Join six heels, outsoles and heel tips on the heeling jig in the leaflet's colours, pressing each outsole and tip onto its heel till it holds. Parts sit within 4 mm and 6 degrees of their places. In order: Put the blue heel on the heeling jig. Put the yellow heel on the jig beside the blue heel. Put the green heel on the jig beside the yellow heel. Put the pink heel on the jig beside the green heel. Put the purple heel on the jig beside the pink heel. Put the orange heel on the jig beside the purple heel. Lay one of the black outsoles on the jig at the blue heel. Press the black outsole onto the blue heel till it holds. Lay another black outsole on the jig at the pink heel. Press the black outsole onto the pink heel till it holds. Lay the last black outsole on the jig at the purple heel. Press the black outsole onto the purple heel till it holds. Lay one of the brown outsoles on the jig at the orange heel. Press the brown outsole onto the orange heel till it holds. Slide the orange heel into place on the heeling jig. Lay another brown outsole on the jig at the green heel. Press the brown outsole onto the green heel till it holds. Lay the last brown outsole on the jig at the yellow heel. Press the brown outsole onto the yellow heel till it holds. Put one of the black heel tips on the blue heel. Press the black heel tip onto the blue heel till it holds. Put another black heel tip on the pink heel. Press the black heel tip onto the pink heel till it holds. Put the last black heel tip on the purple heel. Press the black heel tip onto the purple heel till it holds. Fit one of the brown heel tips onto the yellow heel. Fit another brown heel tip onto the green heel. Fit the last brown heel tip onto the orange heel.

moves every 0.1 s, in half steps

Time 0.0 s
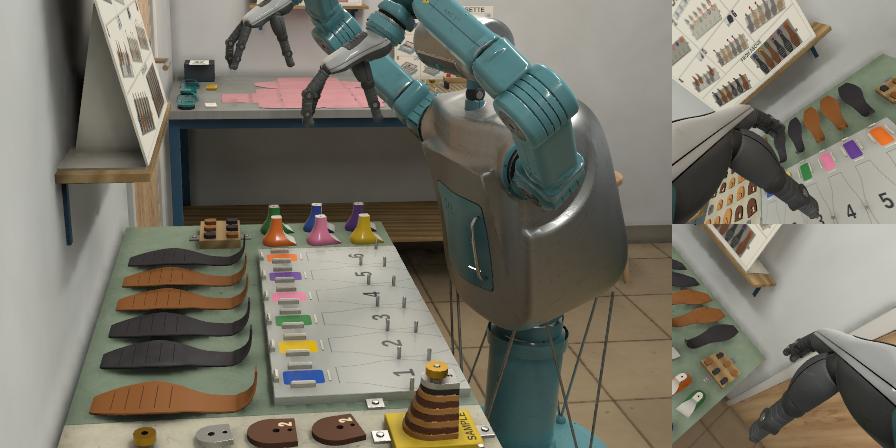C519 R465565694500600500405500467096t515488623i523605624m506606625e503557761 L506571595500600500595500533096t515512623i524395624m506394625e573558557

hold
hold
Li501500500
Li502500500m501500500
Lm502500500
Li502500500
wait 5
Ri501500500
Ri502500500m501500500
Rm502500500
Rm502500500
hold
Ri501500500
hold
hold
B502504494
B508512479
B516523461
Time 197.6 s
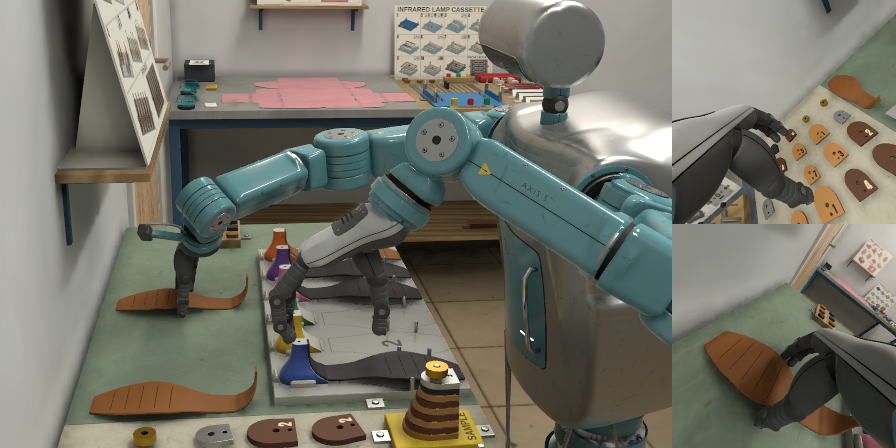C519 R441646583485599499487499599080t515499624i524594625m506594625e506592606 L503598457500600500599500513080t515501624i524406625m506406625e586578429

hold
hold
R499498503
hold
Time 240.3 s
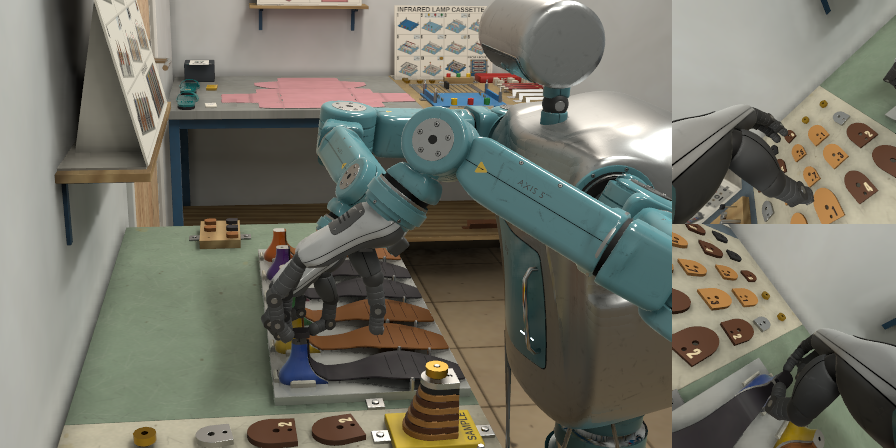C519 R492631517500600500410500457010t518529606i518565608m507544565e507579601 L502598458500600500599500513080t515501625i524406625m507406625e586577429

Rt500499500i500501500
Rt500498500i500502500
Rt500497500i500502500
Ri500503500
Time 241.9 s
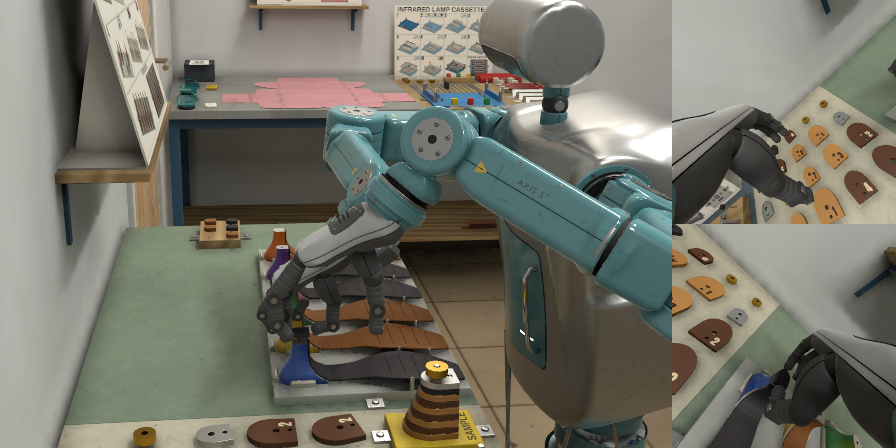C519 R492631517500600500400500492015t517525606i518569608m507543574e510579593 L502598458500600500599500513080t515501625i524406625m507406625e586577429

Rt500503500i500497500
Rt500505500i500495500
hold
Ri500495500
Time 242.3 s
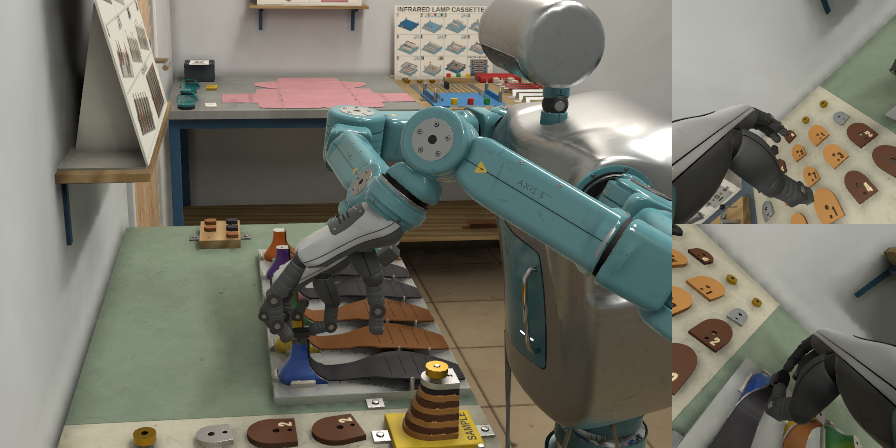C519 R492631517500600500400500492010t517529606i517565608m507543574e510579593 L502598458500600500599500513080t515501625i524406625m507406625e586577429

Rt500501499i500497498
Rt501508496i502490495m500500498
Rt502516492i503485491m500500497
Rt502518492i503484491m500500497
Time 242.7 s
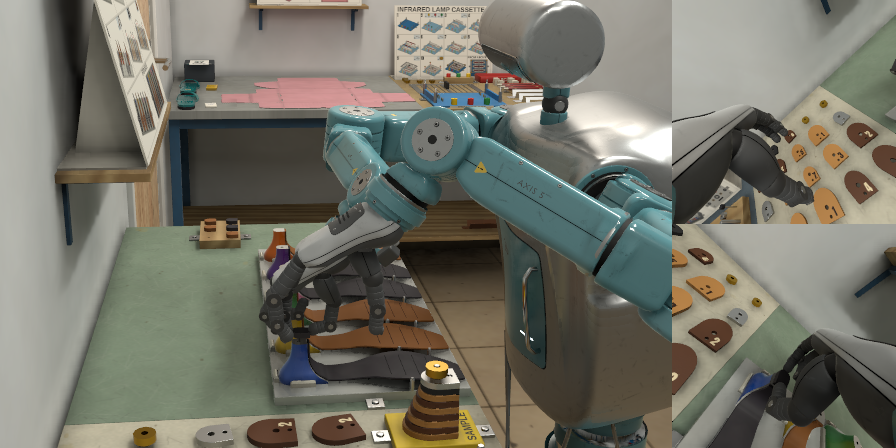C519 R492631517500600500400500492009t517529606i518564607m507543572e510579593 L502598458500600500599500513080t515501625i524406625m507406625e586577429

Rt502520491i504482490m500500497
R500506500m500500497
R500514500t502520490m500500497
R500522500m500500497
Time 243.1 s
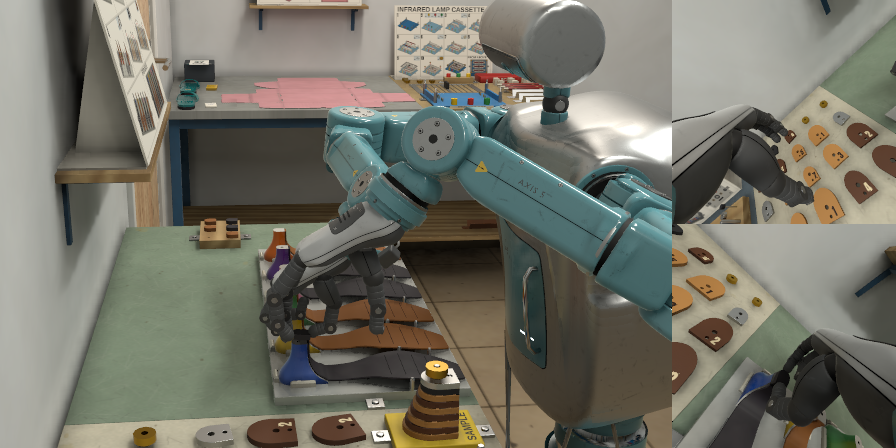C519 R492632517499600500400499492009t517529607i518563607m507543568e510580593 L502598458500600500599500513080t515501625i524406625m507406625e586577429

R500528500
R500532500501500497500m500500497e499526498
R500532500e499532498
R502528499
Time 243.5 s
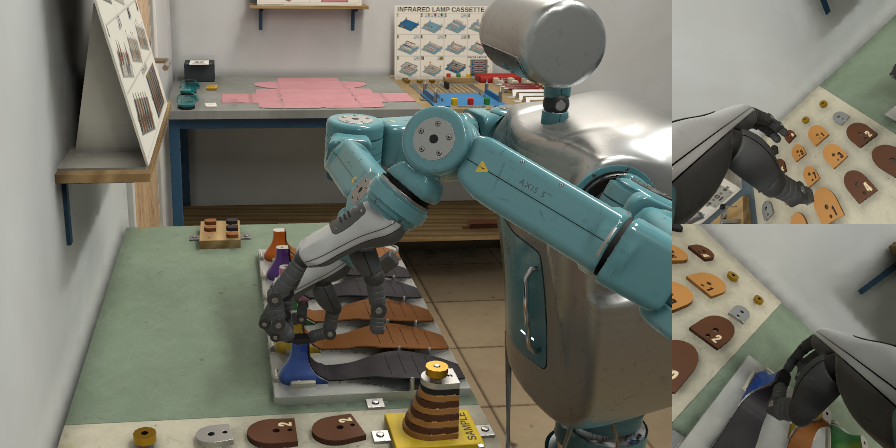C519 R492634517500600499400500492009t517529606i518564606m507544565e510583593 L502598458500600500599500513080t515501625i524406625m507406625e586577429

Ri504481491m500501498
hold
hold
R502514499
R502506499
